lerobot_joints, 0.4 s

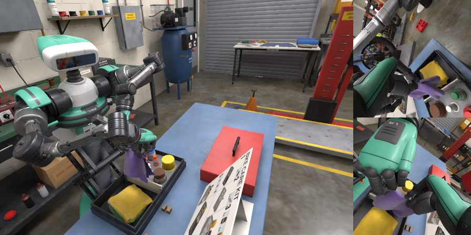R joints 90 25 -55 59 105 -100 -55, 559 -95 222, -14 2 -99, -11 99 3, 0, tips 16 35 125, 27 48 125, 2 48 124, -10 43 56, -22 42 51. L joints 122 23 -102 101 99 -43 -10, 483 -104 224, 33 0 -94, -9 100 -3, 0, tips 14 -36 125, 26 -47 125, 7 -51 127, -10 -43 56, -22 -42 51. Torso joints 228. Base. Camera 983 -445 663, -51 70 -49, 82 56 -5
{"right_j1.pos": 89.5, "right_j2.pos": 24.6, "right_j3.pos": -55.3, "right_j4.pos": 59.5, "right_j5.pos": 105.3, "right_j6.pos": -99.6, "right_j7.pos": -55.1, "right_grip.pos": 0, "right_thumb_x.pos": 16.1, "right_thumb_y.pos": 35.2, "right_thumb_z.pos": 124.7, "right_index_x.pos": 26.5, "right_index_y.pos": 48.0, "right_index_z.pos": 125.0, "right_middle_x.pos": 2.3, "right_middle_y.pos": 47.7, "right_middle_z.pos": 124.0, "right_ring_x.pos": -10.1, "right_ring_y.pos": 42.6, "right_ring_z.pos": 55.8, "right_little_x.pos": -21.9, "right_little_y.pos": 41.9, "right_little_z.pos": 51.1, "left_j1.pos": 122.5, "left_j2.pos": 22.9, "left_j3.pos": -102.0, "left_j4.pos": 101.0, "left_j5.pos": 98.6, "left_j6.pos": -42.9, "left_j7.pos": -10.1, "left_grip.pos": 0, "left_thumb_x.pos": 14.1, "left_thumb_y.pos": -35.8, "left_thumb_z.pos": 125.3, "left_index_x.pos": 25.6, "left_index_y.pos": -47.3, "left_index_z.pos": 124.8, "left_middle_x.pos": 7.3, "left_middle_y.pos": -51.4, "left_middle_z.pos": 126.6, "left_ring_x.pos": -10.0, "left_ring_y.pos": -43.4, "left_ring_z.pos": 55.6, "left_little_x.pos": -21.8, "left_little_y.pos": -41.7, "left_little_z.pos": 51.0, "t1.pos": 227.9, "forward.pos": 0.0, "left.pos": 0.0, "turn_left.pos": 0.0}

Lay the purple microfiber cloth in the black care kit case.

{"right_j1.pos": 85.6, "right_j2.pos": 25.4, "right_j3.pos": -55.7, "right_j4.pos": 61.9, "right_j5.pos": 103.9, "right_j6.pos": -96.7, "right_j7.pos": -56.2, "right_grip.pos": 0, "right_thumb_x.pos": 18.7, "right_thumb_y.pos": 64.7, "right_thumb_z.pos": 111.9, "right_index_x.pos": 18.7, "right_index_y.pos": 34.4, "right_index_z.pos": 118.3, "right_middle_x.pos": 5.3, "right_middle_y.pos": 38.8, "right_middle_z.pos": 118.1, "right_ring_x.pos": -10.2, "right_ring_y.pos": 42.9, "right_ring_z.pos": 55.4, "right_little_x.pos": -21.2, "right_little_y.pos": 41.2, "right_little_z.pos": 51.4, "left_j1.pos": 120.5, "left_j2.pos": 23.7, "left_j3.pos": -105.4, "left_j4.pos": 103.7, "left_j5.pos": 93.4, "left_j6.pos": -38.9, "left_j7.pos": -6.9, "left_grip.pos": 1, "left_thumb_x.pos": 18.7, "left_thumb_y.pos": -67.7, "left_thumb_z.pos": 111.0, "left_index_x.pos": 19.4, "left_index_y.pos": -35.5, "left_index_z.pos": 119.1, "left_middle_x.pos": 4.4, "left_middle_y.pos": -35.1, "left_middle_z.pos": 117.1, "left_ring_x.pos": -10.2, "left_ring_y.pos": -43.7, "left_ring_z.pos": 55.3, "left_little_x.pos": -21.1, "left_little_y.pos": -41.0, "left_little_z.pos": 51.3, "t1.pos": 226.7, "forward.pos": 0.0, "left.pos": 0.0, "turn_left.pos": 0.0}
